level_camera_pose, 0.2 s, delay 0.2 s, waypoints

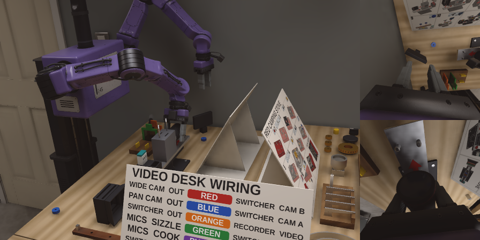R -73 648 1411, -15 92 -37, 92 0 -39, 60. L 79 503 1663, 0 100 0, -63 0 -77, 39. Base. Camera 755, -3 37 93, 100 8 0
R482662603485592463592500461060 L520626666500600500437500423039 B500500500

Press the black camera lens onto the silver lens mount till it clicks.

R482662604485592464592500462076
